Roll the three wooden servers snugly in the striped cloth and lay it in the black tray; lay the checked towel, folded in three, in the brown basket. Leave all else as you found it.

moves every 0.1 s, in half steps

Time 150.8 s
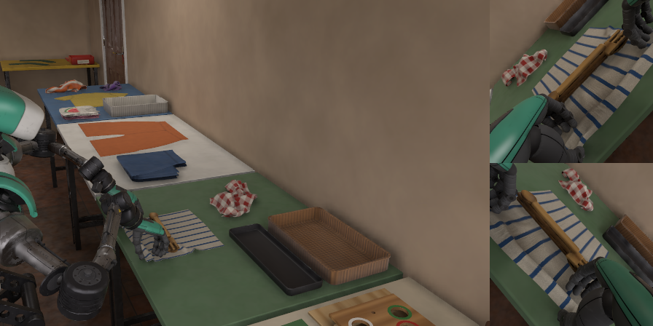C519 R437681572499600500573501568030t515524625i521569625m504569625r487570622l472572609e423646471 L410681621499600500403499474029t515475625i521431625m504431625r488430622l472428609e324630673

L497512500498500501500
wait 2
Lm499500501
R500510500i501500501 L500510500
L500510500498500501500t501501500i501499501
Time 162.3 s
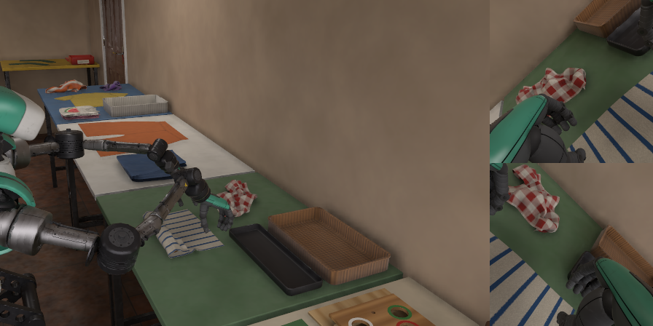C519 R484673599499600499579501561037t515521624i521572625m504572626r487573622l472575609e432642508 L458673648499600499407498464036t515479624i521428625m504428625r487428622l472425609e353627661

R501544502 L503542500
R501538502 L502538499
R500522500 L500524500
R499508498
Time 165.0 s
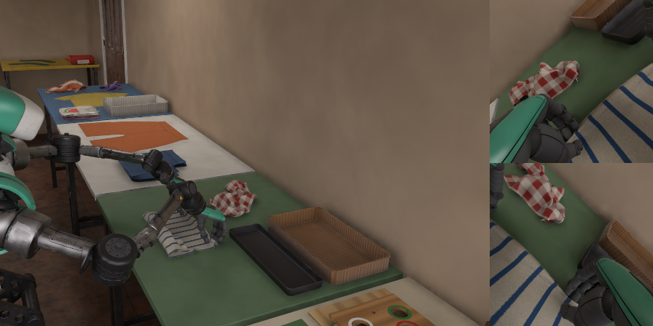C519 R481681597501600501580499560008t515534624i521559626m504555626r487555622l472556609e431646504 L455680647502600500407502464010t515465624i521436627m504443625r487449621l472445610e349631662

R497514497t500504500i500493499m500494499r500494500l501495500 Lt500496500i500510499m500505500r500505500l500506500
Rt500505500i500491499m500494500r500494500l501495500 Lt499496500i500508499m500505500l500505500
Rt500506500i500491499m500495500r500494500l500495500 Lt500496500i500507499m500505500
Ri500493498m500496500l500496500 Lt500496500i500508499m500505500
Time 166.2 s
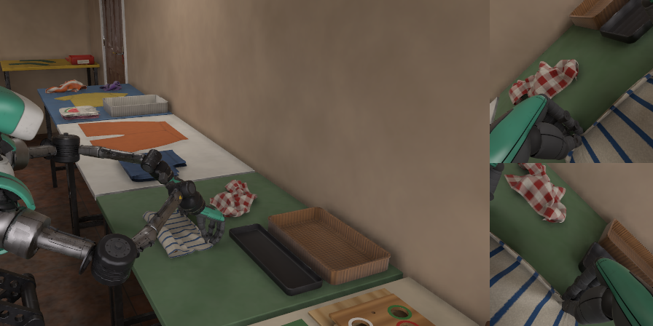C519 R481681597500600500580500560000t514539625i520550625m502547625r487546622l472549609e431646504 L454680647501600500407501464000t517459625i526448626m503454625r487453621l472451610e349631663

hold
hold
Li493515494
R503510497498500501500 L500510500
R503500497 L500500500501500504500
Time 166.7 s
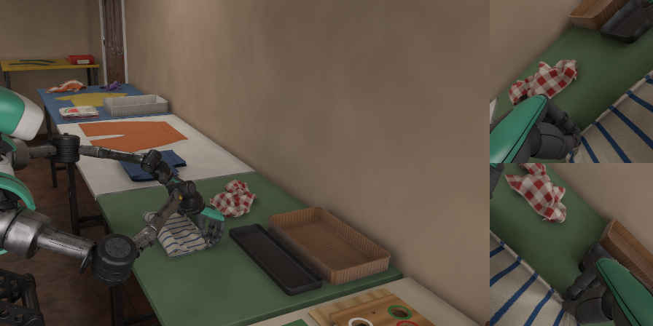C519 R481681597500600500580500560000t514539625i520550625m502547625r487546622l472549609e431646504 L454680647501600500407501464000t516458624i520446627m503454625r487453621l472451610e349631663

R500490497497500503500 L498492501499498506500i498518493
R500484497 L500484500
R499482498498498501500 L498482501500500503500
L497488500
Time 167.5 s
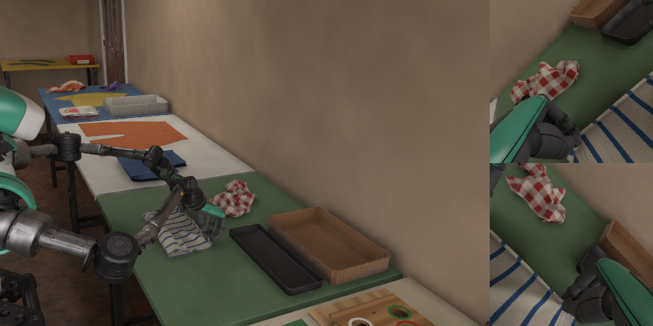C519 R480678597498600499579502561000t514539625i520550625m502547625r487546622l472549609e431645505 L453677647498600500407498464000t517458625i520446627m503454625r487453621l472451610e350630662

R487454490500500497500 L478452489502500499500
R472436482502500493500 L463434484503500495500
R456438474505500491500 L450432477505500491500
R441444466507500489500 L439442470507500486500e448478528
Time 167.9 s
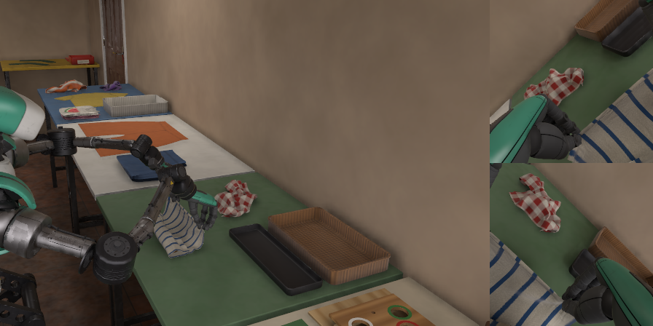C519 R475667594503600501579497561000t514539625i520550625m502547625r487546622l472549609e432643500 L447666643502600502407502464000t517458625i520446627m503454625r487453621l472451610e344626666

R431456461507500486500 L432452465509500485500e446480526
R426468457509500485500 L428468463507500486500
R422486455509500485500e488502435 L425484463507500486500
R419502455507500484500e482502434 L428502463509500485500
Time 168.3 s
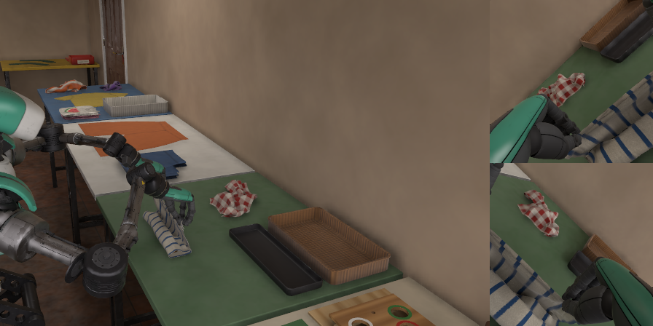C519 R459660585515599508578483560000t514539625i520550625m502547625r487546622l472549609e430643487 L431659635515599508408517464000t517458625i520446627m503454625r487453621l472451610e333624671

R421522454507500484500 L430518465510500484500
R427540459509502482500 L435536468509500482500
R437556464509502482500 L442550473509500482500
R452558473509500485500 L455554480509500485500
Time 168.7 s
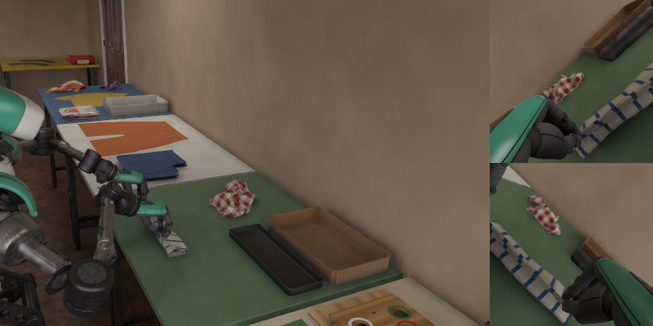C519 R446667578526596513576471558000t514539625i520550625m502547625r487546622l472549609e424646475 L420665629526596514411529466000t517458624i520446627m503454625r487453621l472451610e323628673

R466556481507500489500 L467550485507500486500
R477552485505500491500 L478544489507500489500
R484544490504500492500 L484538493505500491500e490516498
R492528494502500493500 L490524498
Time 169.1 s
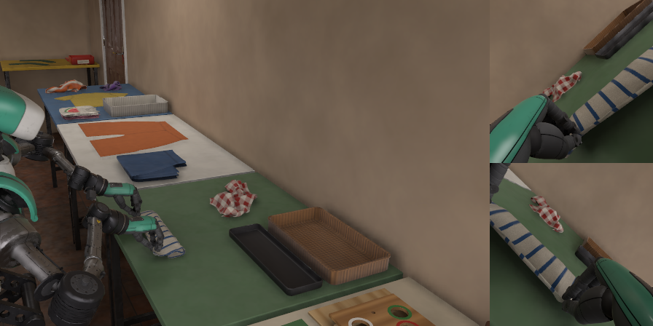C519 R440678576534592518573462557000t514539625i520550625m502547625r487546622l472549609e419650469 L415674627534592518414539468000t517458625i520446627m503454625r487453621l472451610e320633673

R497512497500500497500
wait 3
L498500501
hold
hold
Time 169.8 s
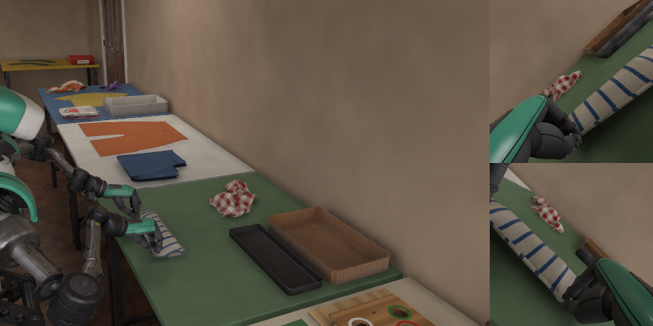C519 R440678575534592518573462557000t514540625i520550625m502547625r487546622l472549609e419651468 L415675626534592518414539468000t517458624i520446627m503455625r487453621l472451610e319633673

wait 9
R500500500 L500500500
hold
hold
hold
hold
R500500500 L500500500
hold
hold
hold
Rt504526489i500485494m502494497r500502500l500501500 Lt501476489i500516494m501504497r500498501l500499500
Rt502508496i502503500m501508500r499512502l497512503 Lt499494497i501499500m500489502r499490502l496489503
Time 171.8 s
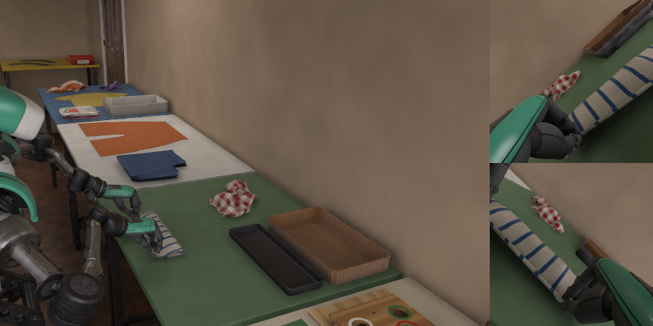C519 R440678576534592518573462557000t514540625i519550625m503547625r487547622l472549609e419651469 L415675626534592518414539468000t518458625i521446627m504455625r487453622l472451610e319633673

Rt501480501i503527503m500529502r498529503l497530503 Lt497523501i500478501m499470503r497467502l497469502
Rt502469501i503535501m498544501r498539500l501537500 Lt497532501i500463500m499460502r499461500l501467500
Rt501464500i501535499m501532499r501528499l503529496 Lt498538500i499469499m501470500r500473499l503473497
Ri500519497m502515498r503513498 Lt500523499i499485498m501486499r503489498l502486497
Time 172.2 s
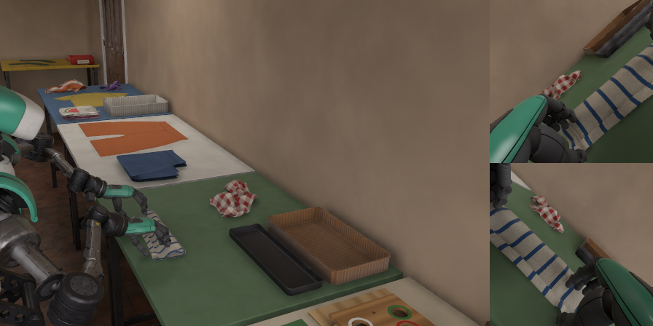C519 R440678576535592518573462557044t515520626i521575629m502581628r485579624l470581611e419651469 L415675626534592518414539468044t515480626i522421628m503422627r485419624l470420612e319633673

Rt500484498i500510497m502504498r502507498l501507498 Li499494498m501491499r502493498l502491497
Rt500487499i500504499l500506498 Lr501495499
Rt500487499m500502500 Lm500496499l501497499
Rt500488499
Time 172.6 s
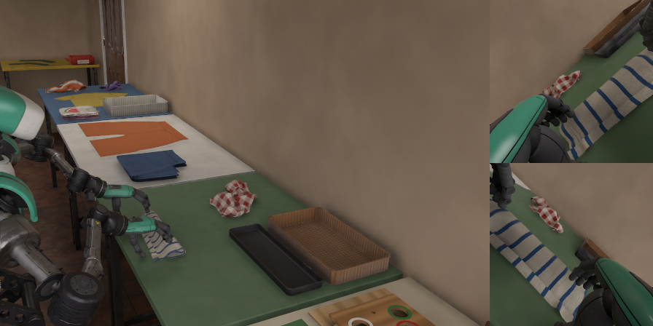C519 R440678576535592518573462557067t515508624i521590625m504590625r487590622l473590609e419650469 L415675626534592518414539468071t515497625i521410626m504410626r488410622l473410609e319633673

Rt500488498
Rt501488499
hold
hold
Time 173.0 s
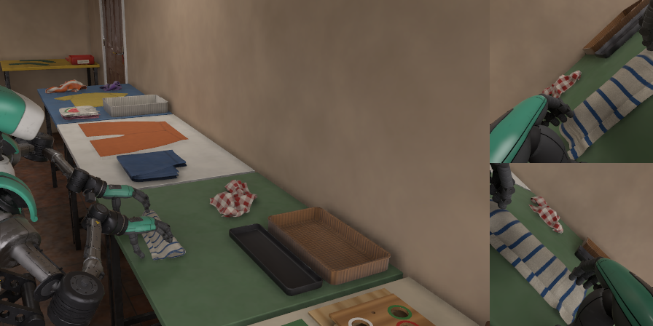C519 R440677576535592518573462557072t515503624i521590625m504590625r487590622l473591609e419650469 L415675626534592518414539468072t515497625i521410625m504410625r487409622l472408608e319633673

Rt501490499
hold
R495508497500502503500 L496498498500500503500
R481510487496504511500 L482500494495502512500
R472510479491508520500 L471498490491502520500
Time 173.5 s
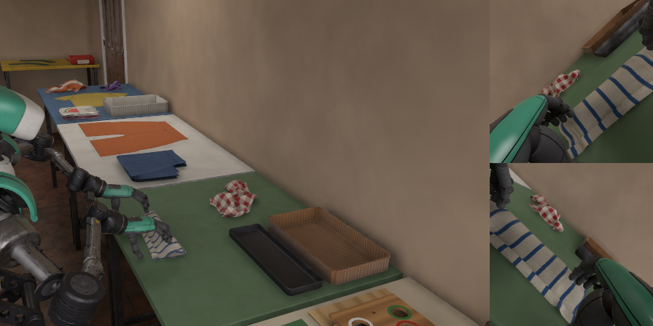C519 R439678575532594516575465556073t515502624i521590625m504590625r487591622l473591609e419650469 L414675626531593517412535468072t515497625i521410625m504410625r487409622l472408608e319633673

R468502477489510525500t500492499 L466486487489504525500
R472488482489510525500 L470466486489504525500
R481472490492508519500t500502500 L482438491490504519500
R489462496491506515500t500507501 L493420498491502515500
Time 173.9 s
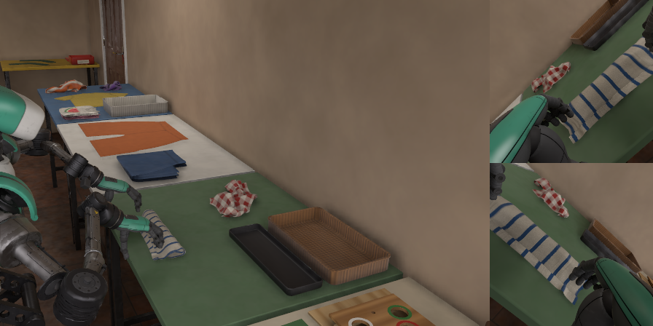C519 R433676571516598508583482553080t515496623i521590625m504590625r487591621l473591609e421650472 L407669623516598509407518468072t515497625i521410625m504410625r487409622l472408608e318628674

R494460499493506514500t500507501 L497412500493502514500e513456500
R501462507495506512500t500505501 L501416507495502512500e512456498
R508468522496506511500 L506432529496502511500
R510478541495504509500 L510456556495502509500
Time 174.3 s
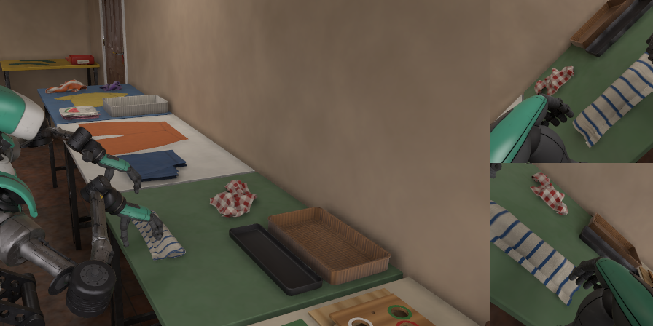C519 R433668572508600504587492549073t515503624i521590625m504590625r487591621l473591609e425649479 L407652625508600505406509468072t515497625i521410625m504410625r487409622l472408608e319620674

R514488555 L514480577495502507500
R515496563498502504500 L516496585497500505500
R516500564498502504500 L516502588498500504500
R516502564498502504500 L516500588500500503500
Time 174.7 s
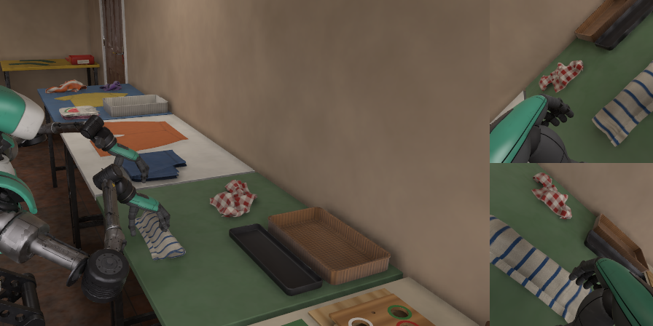C519 R436667584503600501588497548073t515503625i521590625m504590625r487591621l473591609e428650494 L410650642503600502405504469072t515497625i521410625m504410625r487409622l472408608e312620675

R516500564e510494562 L516500588500500503500
R516500564500502503500 L517500587498500504500
R516500564500502503500 L517502587
R514500558500502503500 L516500580500500503500
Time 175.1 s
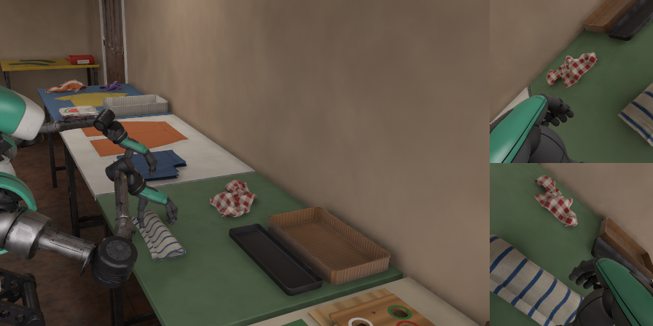C519 R439667596501600500588499547073t515503625i521590625m504590625r487591621l473591609e430649507 L413650658501600501405501469072t515497625i521410625m504410625r487409622l472408608e310621675

R511500545500500503500 L511500564
R507500531 L507500543500500500500e500494500
R504500515 L504500520500500500500
hold
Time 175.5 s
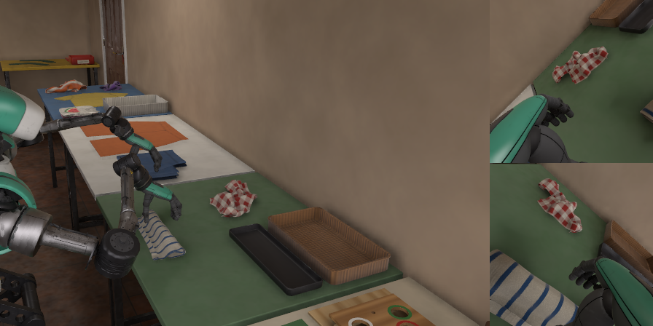C519 R441667605499600499588501547073t515503625i521590625m504590625r487591621l473591609e429648514 L415650670500600500405500469072t515497625i521410625m504410625r487409622l472408608e310620675

hold
R496518498502502499500
R493538498
R493550498
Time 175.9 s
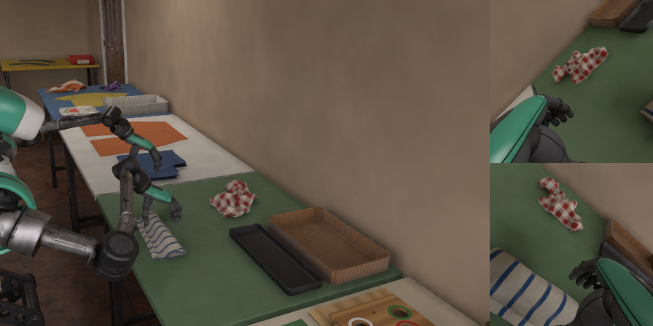C519 R441671605500600500589500546073t515503625i521590625m504590625r487591621l473591609e429650513 L415650670499600500405500469072t515497625i521410625m504410625r487409622l472408608e310620675

R496550498
R499544498
R500538497e495510488
R500522500e499502493
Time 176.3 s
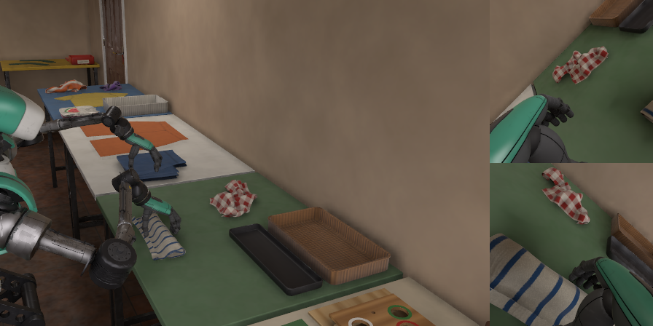C519 R440681605500600500589500546073t515503625i521590625m504590625r487591621l473591609e427654511 L415650670499600500405500469072t515497625i521410625m504410625r487409622l472408608e310620675

R500508500
hold
hold
Rt500504500i500495500m500495500r500495500l500495501
Rl500495501
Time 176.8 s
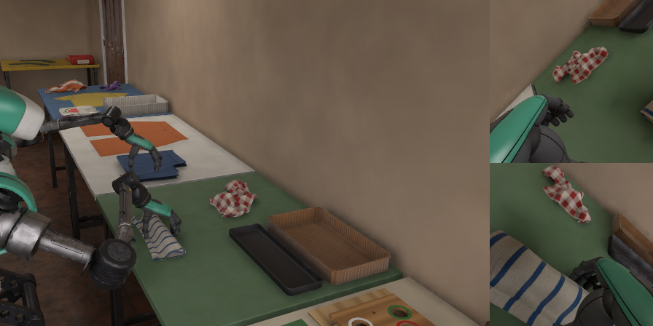C519 R440682605500600500589500546069t515504625i521588625m504589625r487588621l473587610e427653511 L415650670499600500405500469072t515497625i521410625m504410625r487409622l472408608e310620675

Ri500495500r500495500l499497500
Rt500504500i500495500m500495500r500495500l499501499
Rt500504500i500495500m500495500r500495500l499503498
Rt500504500i500495500m500495500r500495500l499504498
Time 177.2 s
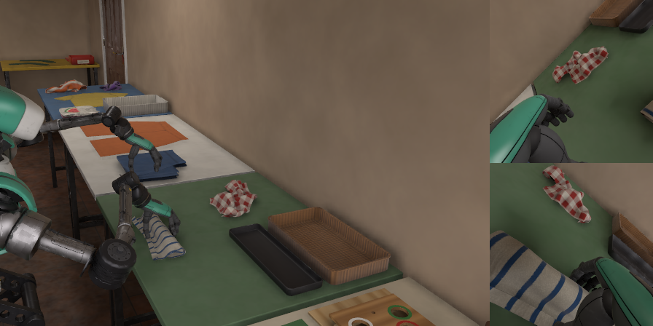C519 R440682605500600500589500546059t515508625i521582625m504583625r488582621l473582611e427653511 L415650670499600500405500469072t515497625i521410625m504410625r487409622l472408608e310620675

Rt500504500i500495500m500495500r500495500l499508498
Rt500504500i500495500m500495500r500495500
Rt500505500i500495500m500495500r500495500
Rt500505500i500495500m500495500r500495500
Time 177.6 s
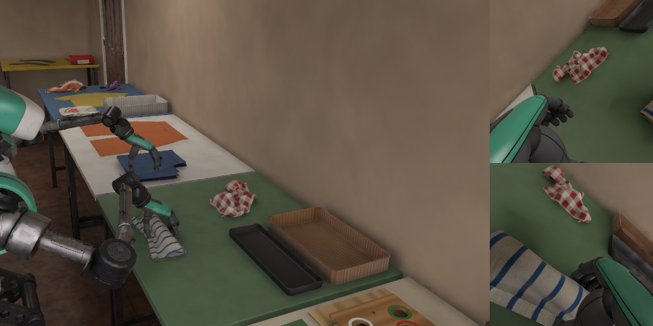C519 R440682605500600500589500546050t515512625i521576625m504577625r488576622l472590609e427653511 L415650670499600500405500469072t515497625i521410625m504410625r487409622l472408608e310620675

Rt500505500i500495500m500495500r500495500
Rt500505500i500495500m500495500r500495500
Rt500505500i500495500m500495500r500495500
Rt500505500i500495500m500495500r500495500
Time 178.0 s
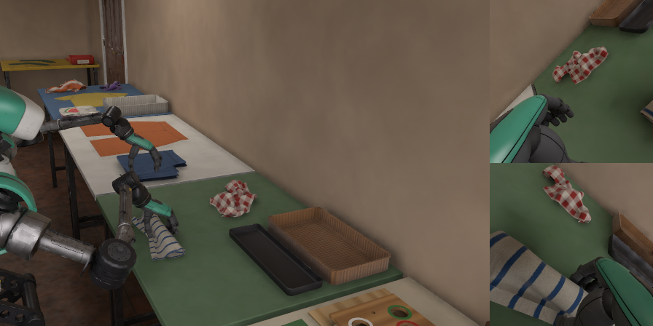C519 R440681605500600500589500546039t515517625i521570626m504571625r488570622l472590609e427653511 L415650670499600500405500469072t515497625i521410625m504410625r487409622l472408608e310620675

Rt500505500i500495500m500495500r500495500
Rt500505500i500494500m500495500r500495500
Rt500505500i500494500m500495500r500495500
Rt500505500i500494500m500495500r500495500
